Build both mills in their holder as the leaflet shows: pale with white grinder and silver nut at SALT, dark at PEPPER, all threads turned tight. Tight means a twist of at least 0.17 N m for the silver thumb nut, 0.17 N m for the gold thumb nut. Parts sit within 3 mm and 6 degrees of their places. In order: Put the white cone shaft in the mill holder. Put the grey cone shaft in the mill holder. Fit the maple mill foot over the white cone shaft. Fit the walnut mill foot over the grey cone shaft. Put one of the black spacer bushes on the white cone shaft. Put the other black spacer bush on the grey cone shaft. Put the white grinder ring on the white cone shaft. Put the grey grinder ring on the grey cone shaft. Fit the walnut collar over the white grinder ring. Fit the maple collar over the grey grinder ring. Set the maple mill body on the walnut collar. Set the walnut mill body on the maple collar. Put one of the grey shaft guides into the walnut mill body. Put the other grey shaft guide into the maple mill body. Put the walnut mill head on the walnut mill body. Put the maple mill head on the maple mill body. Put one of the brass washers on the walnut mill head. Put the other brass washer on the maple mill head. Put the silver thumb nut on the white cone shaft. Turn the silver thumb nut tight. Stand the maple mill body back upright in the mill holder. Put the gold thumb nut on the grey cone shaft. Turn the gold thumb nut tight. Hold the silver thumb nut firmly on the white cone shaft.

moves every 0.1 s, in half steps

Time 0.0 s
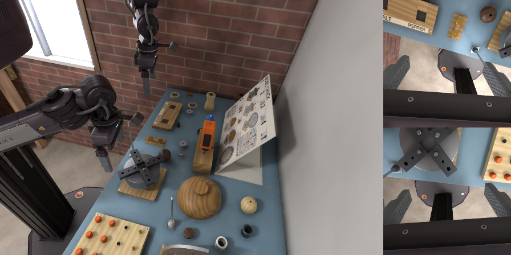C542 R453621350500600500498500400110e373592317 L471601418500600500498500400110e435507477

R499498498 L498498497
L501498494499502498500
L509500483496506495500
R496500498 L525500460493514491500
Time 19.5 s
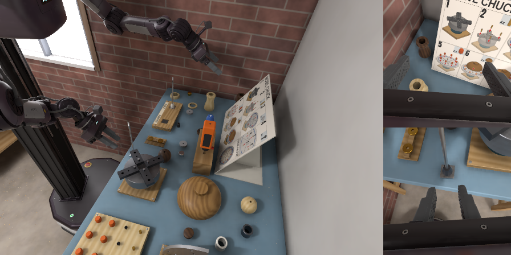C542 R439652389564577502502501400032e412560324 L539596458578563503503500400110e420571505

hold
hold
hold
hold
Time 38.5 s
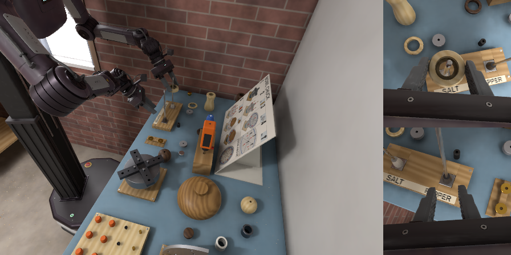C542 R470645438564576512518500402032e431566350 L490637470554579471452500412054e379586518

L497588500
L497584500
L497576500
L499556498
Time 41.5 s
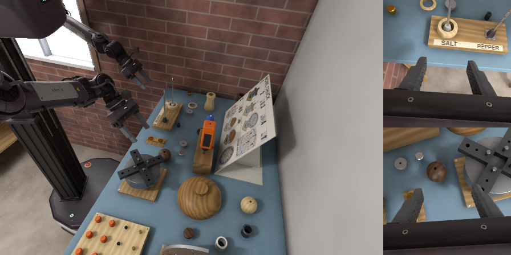C542 R465635383558577474458500409072e414553321 L454636478569571486480500402060e338574526

R489490405500532500500 L446468506500480490500
R490492412500528500500 L464480505501486494500
R492492418500528500500 L481490505500492497500
R490492422500526500500 L492496503
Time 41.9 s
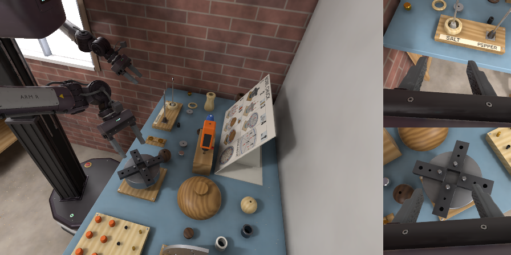C542 R463633363550578461438501421072e397552314 L445630479574567494491500400060e330570524

R491492423500526500500
R492490421500528500500
R488490413500528500500
R488490406499530498500
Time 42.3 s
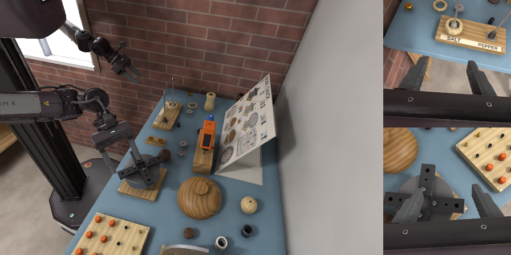C542 R461631345541578453424501436072e378555315 L446630479574567494492500400060e330569524

R487490399497534500500
R488490396498536501500
R486490397500536500500
R487490399500534500500
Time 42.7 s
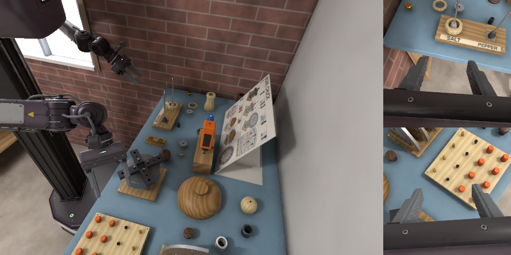C542 R458630322526578444409500458072e361564325 L445630479574567494492500400060e330570524

R487490401500534500500
R487490401499534498500
R487490401499534498500
R485490403500534500500
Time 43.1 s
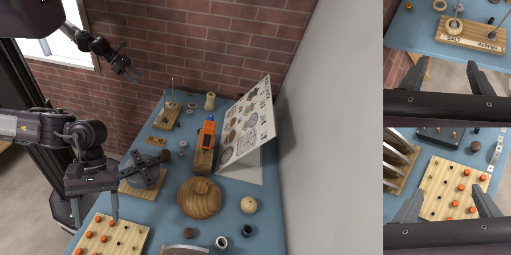C542 R455628299511578439401500483072e360573335 L445630479574567494492500400060e330570524

R485490405500534500500
R488490423500528500500
R493492445500520500500
R494494469499512498500
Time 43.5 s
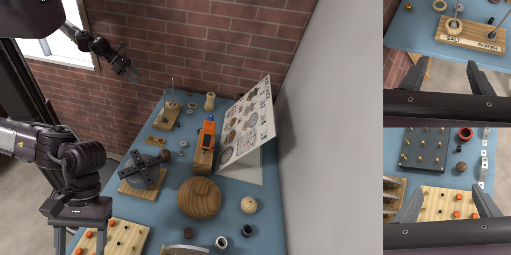C542 R452627281497579439400499504072e367577337 L446630479574567494492500400060e330570524

R497494490499504498500
hold
hold
hold
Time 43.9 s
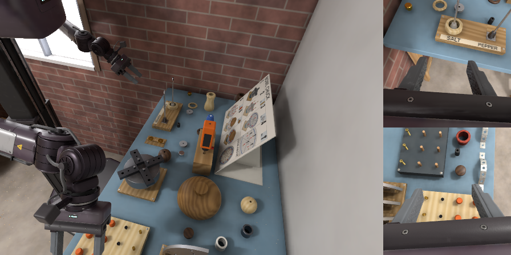C542 R452626280496579439400500506072e367577337 L445630479574567494492500400060e330569524

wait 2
R498498504 L498500501
R498498504
L497500502
hold
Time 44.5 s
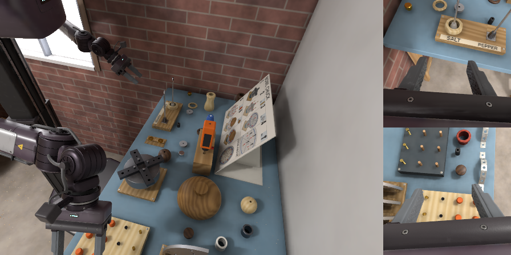C542 R452626280496579439400500506072e367577337 L446630479574567494492500400060e330570524

hold
B501499501
B508493509
B520484522
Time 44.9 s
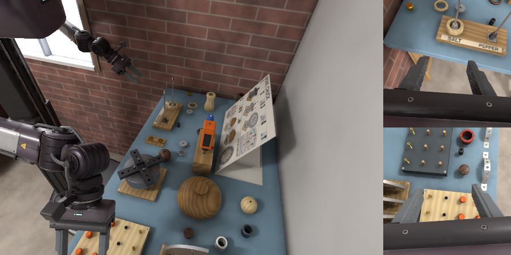C542 R456625281498579438400501504072e370577336 L446630480574567495494500400060e330570523

B531476535
B538471541
B539470542
B534474537
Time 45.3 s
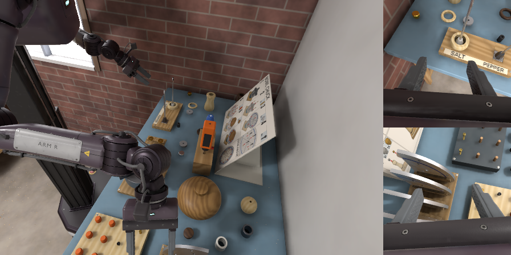C542 R495627283505579439400500492072e398577328 L460631479574567505506501400060e337570509

B524481527
B511491513
B505494508
B511486516
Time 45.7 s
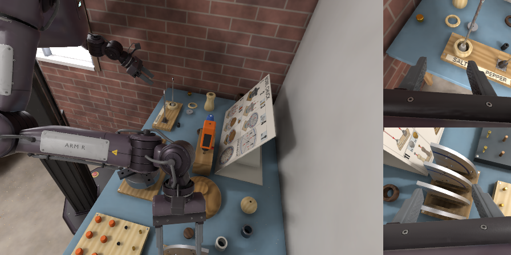C542 R506625286508579439401500487072e411576325 L461630480574567508511500401060e339569503

B522474530
B531466539
B534462541
B531465537
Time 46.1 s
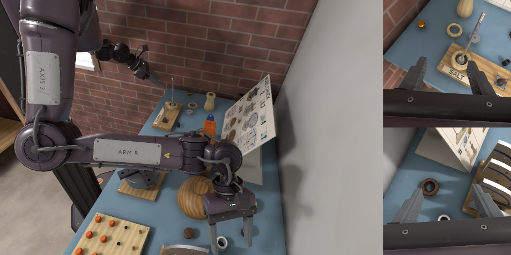C542 R541627290515579441403500475072e438577320 L474631478572567517522500403060e347570488

B523474529
B513486516
hold
hold
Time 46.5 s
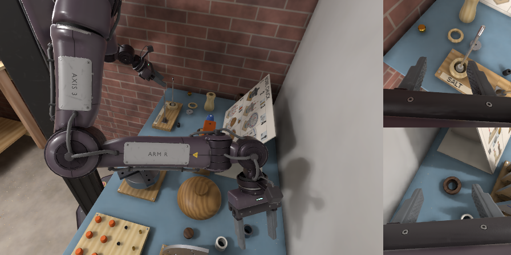C542 R550626294518579441404500471072e451576317 L476631478572567520526500404060e351568481

hold
hold
hold
hold
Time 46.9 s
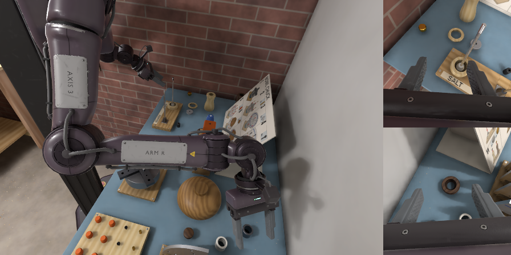C542 R551627293518579441404500471072e451577318 L476631478571567520526500403060e351570481

hold
hold
hold
hold
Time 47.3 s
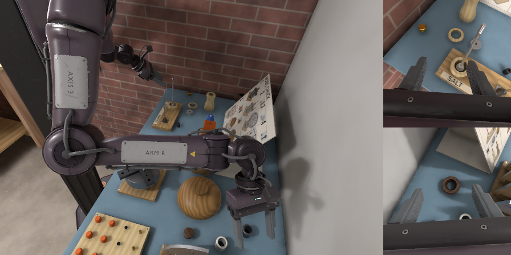C542 R550626294518579441404500471072e451577317 L476630478572567520526500404060e352569481

R499512498
R499530498
R495554496
R492572496
